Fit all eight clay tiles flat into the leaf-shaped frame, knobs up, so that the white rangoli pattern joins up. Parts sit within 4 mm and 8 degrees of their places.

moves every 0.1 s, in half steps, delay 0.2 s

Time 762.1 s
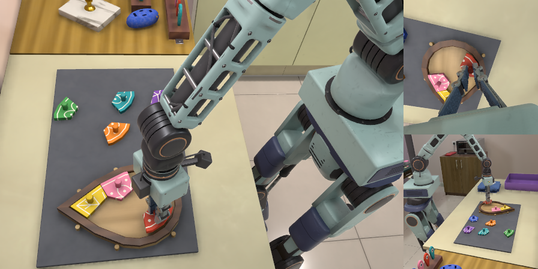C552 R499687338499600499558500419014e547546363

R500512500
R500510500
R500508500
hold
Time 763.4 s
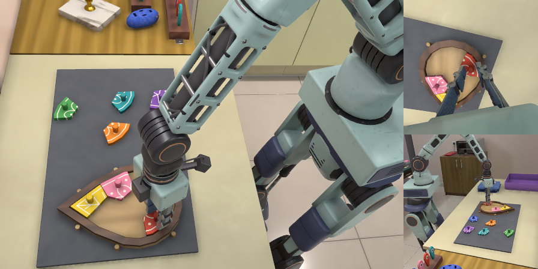C552 R499689338499600499558500419031e545548362

R489460533500502500500
R479472562
R470488589501502498500
R465496609499504497500
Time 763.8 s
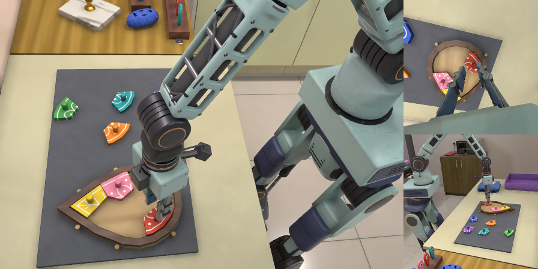C552 R498682342499600499558500419031e548544366

R463500616498504499500
R461500619500504500500
R461500619502504501500
R461500619502504501500
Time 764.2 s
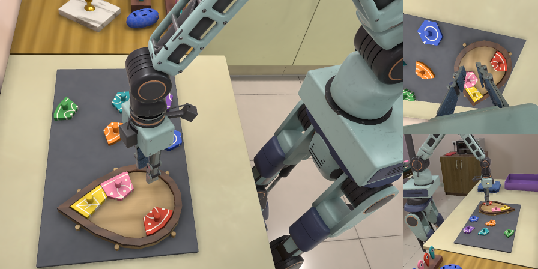C552 R491680364500600499556499417031e545543378

R463500620500504500500e480514553
R460500621500504500500
R461502619500504500500
R462502617502504501500
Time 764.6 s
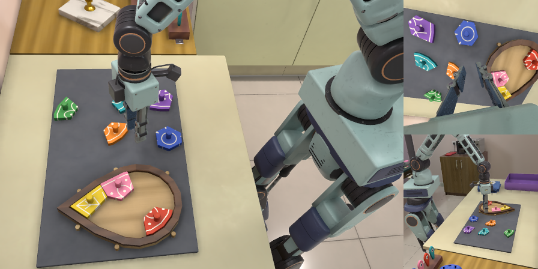C552 R482680390500600499554499416031e540545391

R464506611502504501500
R471518588
R480528560502502501500
R490526532
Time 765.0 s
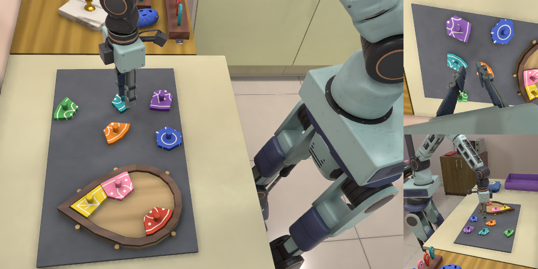C552 R473681416500600499551499414031e536551404

R496518511
R499510502
hold
hold
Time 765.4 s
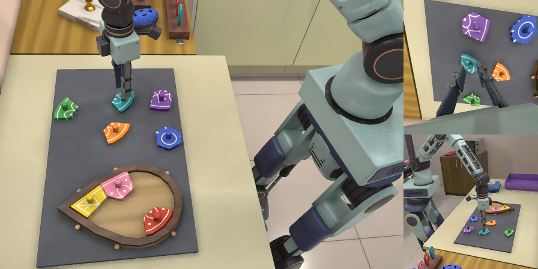C552 R470686425500600499550500414031e532556409

hold
R498508499
R498518499
R500526500
